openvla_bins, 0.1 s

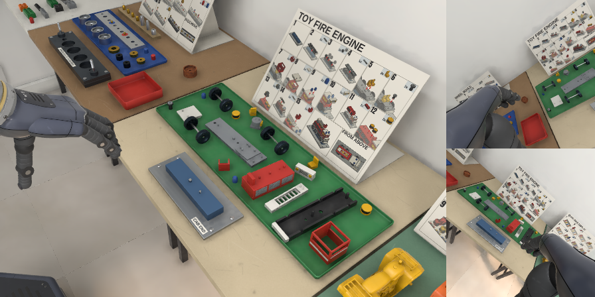R -219 17 565, -1 73 68, 76 -43 48, 96, tips 15 -12 123, 21 106 124, 4 106 125, -13 107 122, -28 104 102. L -281 -340 856, -1 73 68, -76 43 -48, 96, tips 15 12 123, 21 -106 124, 4 -106 125, -13 -107 122, -28 -104 102. Base. Camera 748, 1 -73 -68

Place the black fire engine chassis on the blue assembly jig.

128 128 128 128 128 128 255 128 128 128 128 128 128 128 128 128 128 128 128 128 128 128 128 128 128 128 128 128 255 128 128 128 128 128 128 128 128 128 128 128 128 128 128 128 135 121 128
